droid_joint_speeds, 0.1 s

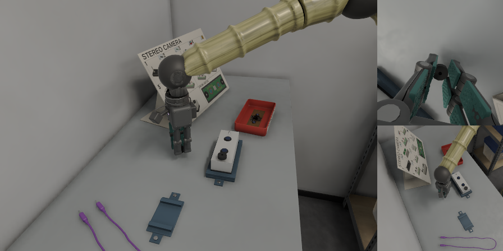R joints 115 16 47 71 -54 -69 -7, 919 -84 44, 1 0 -100, 71 -70 1, 20. Torso joints 487. Camera 609 433 498, 40 -74 -54, -89 -45 -5

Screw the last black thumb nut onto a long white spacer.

[0.02, 0.29, 0.29, 0.33, -0.40, -0.16, -1.71, 0.85, 0.003]
